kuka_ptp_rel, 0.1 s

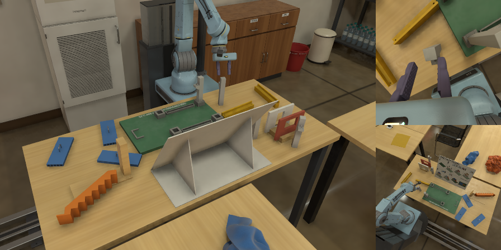R joints 13 -11 17 137 -25 36 -152, 386 -1 165, 42 -16 -90, -36 -93 0, 38. Torso joints 380. Base. Camera 1395 -780 809, -68 42 -60, 51 86 2

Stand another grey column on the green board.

PTP_REL {A1 0.42, A2 0.94, A3 0.38, A4 0.49, A5 -0.84, A6 -1.54, A7 1.62}
